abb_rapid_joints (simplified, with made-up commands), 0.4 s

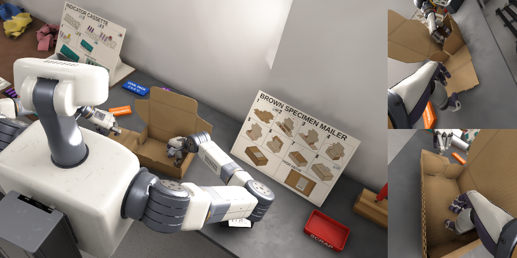R joints 50 36 -76 93 66 -44 -1, 503 -45 17, -11 8 -99, 56 83 1, 26, tips 16 25 124, 21 67 125, 4 66 123, -12 69 121, -28 72 110. L joints 39 61 -64 93 105 -41 -75, 497 258 23, 20 -7 -98, -18 98 -10, 27, tips 16 -18 107, 16 -76 108, 6 -44 74, -10 -40 66, -21 -39 60. Torso joints 767. Base. Camera -289 -400 1134, 64 23 -73, 39 -92 6
T_ROB_R: MoveAbsJ [49.7,35.7,-76.1,93.5,66.1,-44.1,-1.5], v10, fine, tool0;
T_ROB_R: g_MoveTo 26.4;
T_ROB_R: Set_thumb [16.2,25.5,123.8];
T_ROB_R: Set_index [20.8,67.5,124.9];
T_ROB_R: Set_middle [4.4,66.4,123.5];
T_ROB_R: Set_ring [-12.2,69.4,121.0];
T_ROB_R: Set_little [-28.0,72.0,109.6];
T_ROB_L: MoveAbsJ [38.6,61.2,-63.9,93.5,104.8,-40.9,-75.1], v10, fine, tool0;
T_ROB_L: g_MoveTo 27.4;
T_ROB_L: Set_thumb [15.8,-17.6,106.7];
T_ROB_L: Set_index [16.0,-76.4,108.0];
T_ROB_L: Set_middle [6.1,-43.5,73.9];
T_ROB_L: Set_ring [-9.7,-40.3,66.1];
T_ROB_L: Set_little [-21.3,-38.8,60.0];
Set_torso [767.2];
Set_base [0.0,0.0,0.0];

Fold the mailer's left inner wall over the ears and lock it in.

T_ROB_R: MoveAbsJ [48.9,35.3,-76.5,91.7,67.1,-43.2,-3.2], v30, fine, tool0;
T_ROB_R: g_MoveTo 22.5;
T_ROB_R: Set_thumb [15.2,29.0,123.0];
T_ROB_R: Set_index [20.8,66.5,124.9];
T_ROB_R: Set_middle [4.2,67.3,125.5];
T_ROB_R: Set_ring [-12.2,69.6,121.2];
T_ROB_R: Set_little [-27.9,72.0,109.6];
T_ROB_L: MoveAbsJ [36.8,57.9,-64.0,89.5,104.6,-39.7,-77.9], v80, fine, tool0;
T_ROB_L: Set_thumb [15.9,-17.5,106.6];
T_ROB_L: Set_index [15.6,-76.5,108.0];
T_ROB_L: Set_middle [6.1,-43.5,74.1];
T_ROB_L: Set_ring [-9.8,-40.4,66.2];
T_ROB_L: Set_little [-21.1,-38.8,60.1];
Set_torso [766.4];
